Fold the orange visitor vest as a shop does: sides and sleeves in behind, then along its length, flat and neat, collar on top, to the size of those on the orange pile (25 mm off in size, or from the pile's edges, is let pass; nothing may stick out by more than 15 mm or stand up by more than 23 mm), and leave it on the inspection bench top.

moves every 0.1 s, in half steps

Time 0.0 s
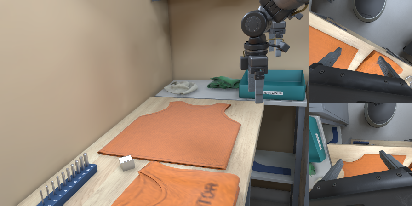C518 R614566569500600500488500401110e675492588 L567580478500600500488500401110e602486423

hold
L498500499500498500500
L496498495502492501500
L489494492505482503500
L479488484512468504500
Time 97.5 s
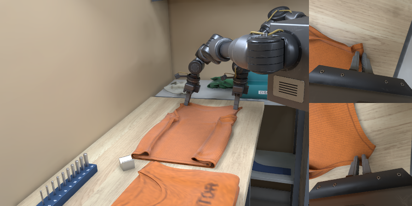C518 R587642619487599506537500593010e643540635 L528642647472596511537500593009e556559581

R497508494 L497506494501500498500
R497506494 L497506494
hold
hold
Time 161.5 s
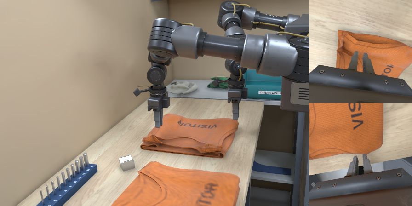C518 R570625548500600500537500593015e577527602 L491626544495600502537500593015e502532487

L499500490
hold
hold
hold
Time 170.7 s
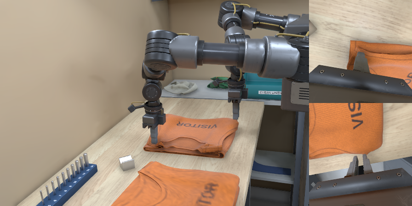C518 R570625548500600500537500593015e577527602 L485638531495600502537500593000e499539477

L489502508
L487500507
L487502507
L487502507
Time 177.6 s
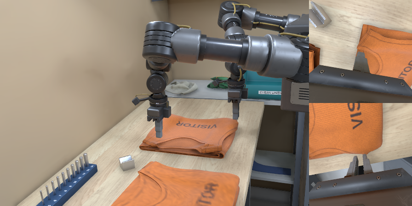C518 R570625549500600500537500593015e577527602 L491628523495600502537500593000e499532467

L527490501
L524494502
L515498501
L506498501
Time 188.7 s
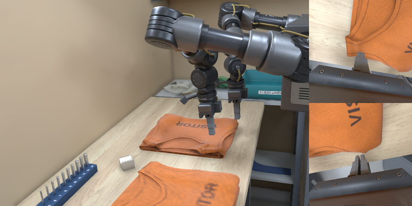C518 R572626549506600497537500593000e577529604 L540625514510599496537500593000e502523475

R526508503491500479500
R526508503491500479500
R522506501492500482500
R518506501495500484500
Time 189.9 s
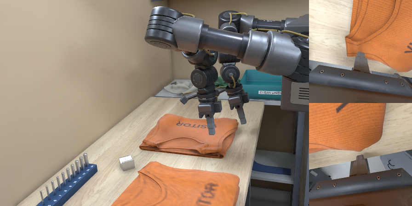C518 R578633549524596490537500593000e577538609 L540625514510599496537500593000e502523475

R497518501
R495518502
R489516503
R487510507
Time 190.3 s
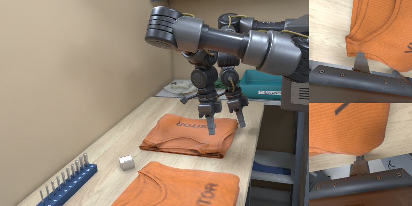C518 R577636549524596490537500593000e577541608 L540625514510599496537500593000e502523475

R485506508
R485502508
R485502506
R485502506
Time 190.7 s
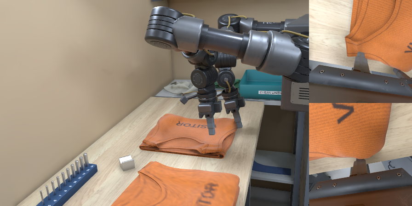C518 R574637551524596490537500593000e577541609 L540625514510599496537500593000e502523475

R486502504
R488500505
hold
hold
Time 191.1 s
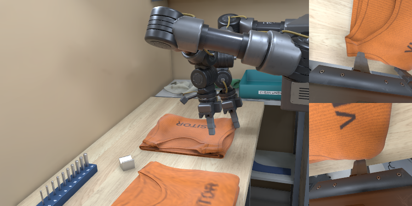C518 R572637552524596490537500593000e577541609 L540625514510599496537500593000e502523475

hold
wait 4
R508500498
R517498493
R521496491
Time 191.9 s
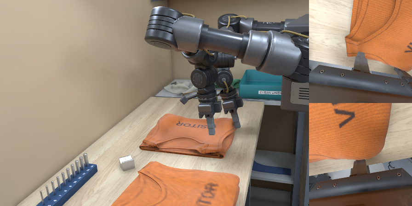C518 R574637551524596490537500593000e577541609 L540625514510599496537500593000e502523475

R523494492
R518488492
R514480491e501480498
R507472490
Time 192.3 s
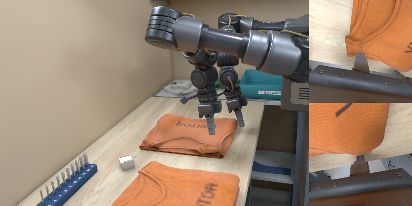C518 R577635549524597490537500593000e577540609 L540625514510599496537500593000e502523475

R503466490
R499466488
R495470488
R491476486
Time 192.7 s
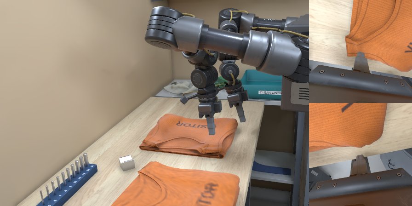C518 R577629547524597490537500593000e577535607 L540625514510599496537500593000e502523475

R488478484
R488482484
R489486487
R492492493
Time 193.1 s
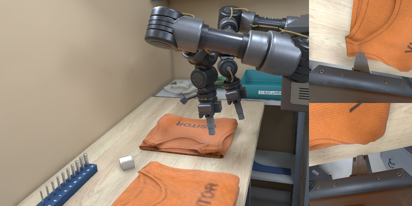C518 R575625544524596490537500593000e577532605 L540625514510599496537500593000e502523475

hold
R500500500
hold
hold
R499498511501500503510 L500494509500500500510
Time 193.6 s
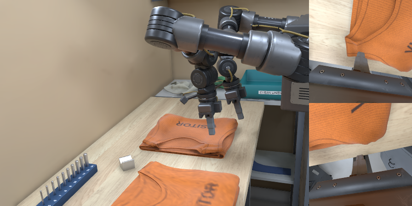C518 R574625544524596490537500593000e577532604 L540625514510599496537500593000e502523475

R497494519503500504500 L499488518
R494492528502500505500 L499484527
R495492529502500505503 L500484530500500500503
R494492528502500505500 L499484527
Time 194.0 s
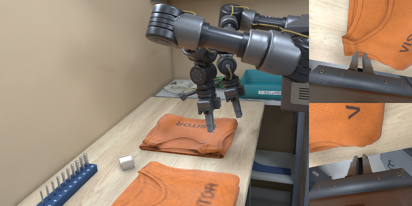C518 R573624549521597491537501593013e578530608 L540623518510599496537500593013e503521478

R494492524503500504500 L498486524
R496494516 L500490513
hold
hold
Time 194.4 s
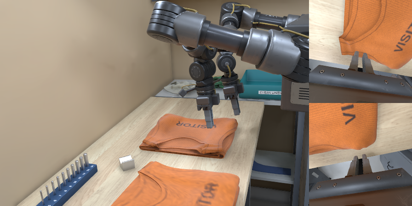C518 R573622552520598492537500593013e580529610 L539621521510599496537500593013e504520480

hold
R498502499501500503500 L479500514501500503500
R497504501502500505500 L454502530502500505500
R496506503503500506500 L434502546502500508500e504498514
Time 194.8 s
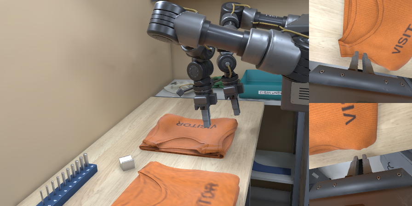C518 R572623552518598493537500593013e580529610 L536621524508600496537500593013e504520480

R494508503502500508500 L427502556502500508500e505500521
R494508503502500508500 L424502568504500509500e508500532
R494508503503500511500 L425504575504500509500e510506544
R494508503504500509500 L431506585504500509500e514508558
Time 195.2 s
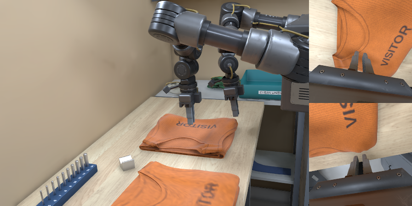C518 R571624553513599495537500593013e579529609 L521622536503600498537500593013e505521486

R494508503503500511500 L438506594504500509500
R493508505503500511500 L448508604504500509500
R493508505503500511500 L459510614502500508500
R494508503504500509500 L471510621503500506500
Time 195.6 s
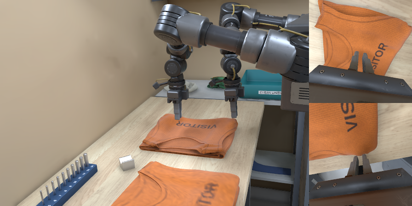C518 R570626553506600497537501593013e579529608 L511623556498600500538500593013e510524501

R496508503505500507500 L478512620503500506500
R496506503503500506500 L485514608
R496506503503500506500 L492518595
R497508501 L495524577
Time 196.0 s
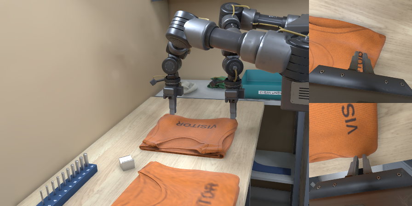C518 R569627554501600500537500593013e578529607 L507626577496600501538500593013e520531520

R500514500 L498530558
R500520500 L500526534
R500524500 L501520514
R501528498 L499518502e502522505
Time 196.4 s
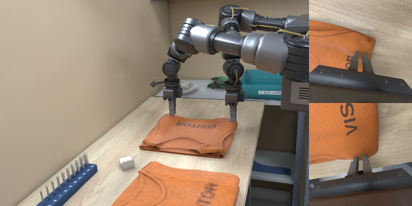C518 R569631554500600500537500593013e577532607 L507631585496600501538500593013e526537528

R501530498 L500520500
R501530498e495520497 L499520502
R500528500e495518493 L501520503
R500524500 L501520503
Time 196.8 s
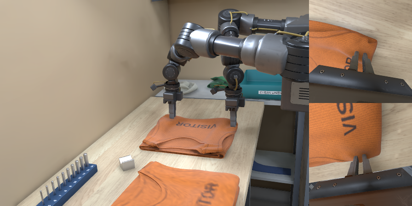C518 R569636554500600500537500593013e576536606 L507635586496600502538500593013e526541528

R500520500 L501516503
R502516501 L499510502
L496506503
L494506503
